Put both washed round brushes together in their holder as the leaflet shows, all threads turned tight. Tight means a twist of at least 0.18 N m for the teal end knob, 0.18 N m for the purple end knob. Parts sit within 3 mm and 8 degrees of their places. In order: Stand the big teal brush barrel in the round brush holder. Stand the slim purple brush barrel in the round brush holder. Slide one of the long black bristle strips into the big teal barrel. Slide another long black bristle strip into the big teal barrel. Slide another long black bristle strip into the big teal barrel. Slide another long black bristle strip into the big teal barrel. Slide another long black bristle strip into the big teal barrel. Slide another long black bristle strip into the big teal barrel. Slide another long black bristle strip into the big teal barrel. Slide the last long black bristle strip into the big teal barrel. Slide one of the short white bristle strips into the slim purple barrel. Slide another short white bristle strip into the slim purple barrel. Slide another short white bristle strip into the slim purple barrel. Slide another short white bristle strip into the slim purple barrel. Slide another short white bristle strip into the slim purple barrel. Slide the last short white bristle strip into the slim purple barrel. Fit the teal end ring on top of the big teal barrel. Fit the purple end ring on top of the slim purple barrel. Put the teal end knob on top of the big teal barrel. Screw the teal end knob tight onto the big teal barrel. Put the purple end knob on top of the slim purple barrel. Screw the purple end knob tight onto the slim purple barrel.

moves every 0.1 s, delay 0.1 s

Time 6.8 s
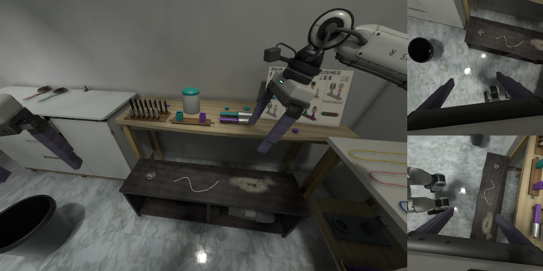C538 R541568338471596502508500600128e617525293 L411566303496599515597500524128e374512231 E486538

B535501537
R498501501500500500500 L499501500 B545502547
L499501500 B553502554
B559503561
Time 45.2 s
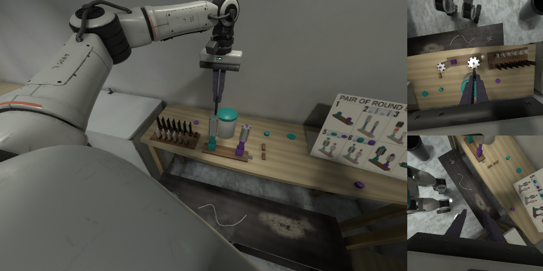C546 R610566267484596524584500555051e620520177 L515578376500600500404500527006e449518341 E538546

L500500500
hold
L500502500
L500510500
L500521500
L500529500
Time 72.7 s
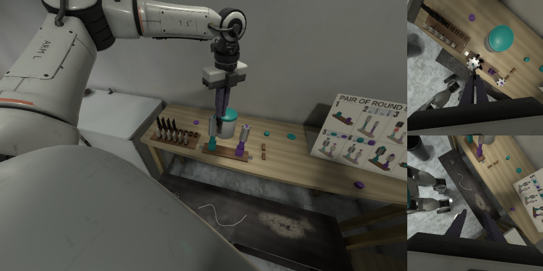C546 R610566267484596524584500555051e620520177 L517586359500600500588500547006e445512339 E538546

L500529500
L500525500500500500500
L500519499
L500513499
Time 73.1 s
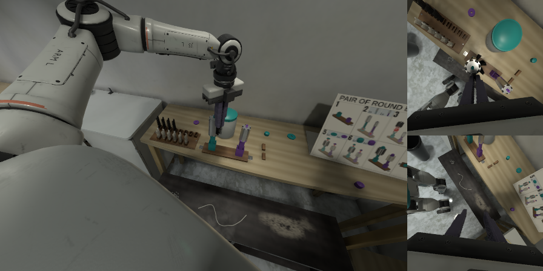C546 R610566267484596524584500555051e620520177 L517597358500600500588500547006e445516341 E538546

L500507500
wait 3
L500500500500500500510
L500500500500500500509
hold
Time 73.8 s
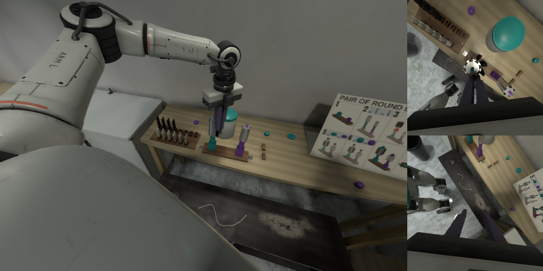C546 R610566267484596524584500555051e620520177 L517599359500600500588500547006e445517341 E538546

hold
hold
hold
L500494500
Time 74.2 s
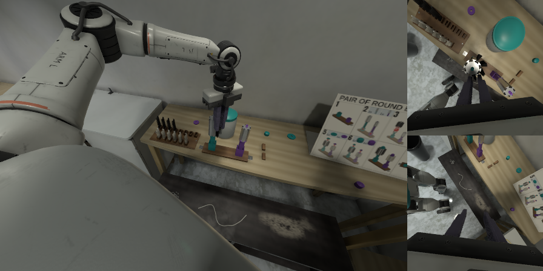C546 R610566267484596524584500555051e620520177 L517599359500600500588500547015e446517341 E538546

L500484500
L498474502500501500500e497487496
L493466505500502500500
L481471512500506500504
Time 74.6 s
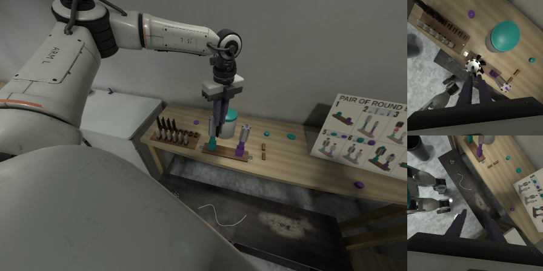C546 R610566267484596524584500555051e620520177 L516589360500600500589500546015e444513339 E538546

L465486523500512500500
L455501531500515500506
L452509533500516501500
L453515531500517501500
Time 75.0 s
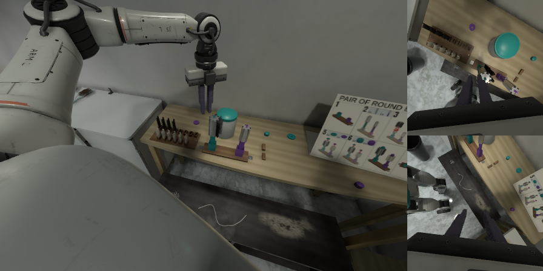C546 R610566267484596524584500555051e620521177 L498587371500600500596500526021e431517338 E538546

L455520529500517501500
L457526529500517500500e480513496
L458528529500516500500
L459529528501516500500
